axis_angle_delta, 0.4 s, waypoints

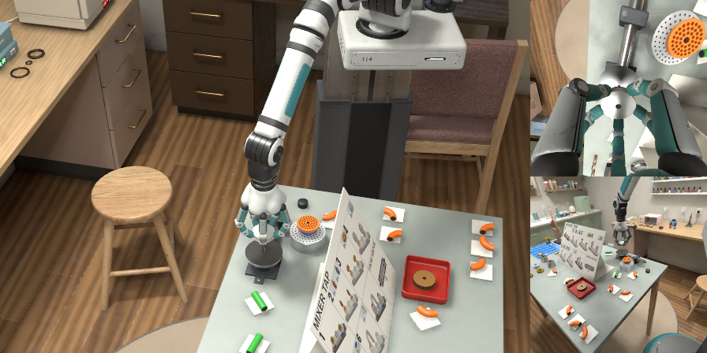R 581 -321 127, 0 0 -100, 84 54 0, 45, tips 0 -30 146, 31 -10 146, 18 25 146, -18 25 146, -30 -10 146. Base. Camera 1908 -345 1419, -76 2 -65, 2 100 0

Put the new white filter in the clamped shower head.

position: 0.0 0.0 -0.8; rotation: 0.68 -0.72 0.11 0.3; gripper: 3.1; thumb: 0.0 0.8 -0.3; index: -1.1 0.2 -0.4; middle: -0.8 -0.9 -0.5; ring: 0.7 -0.9 -0.5; little: 1.1 0.2 -0.4
base: 0.0 0.0 0.0
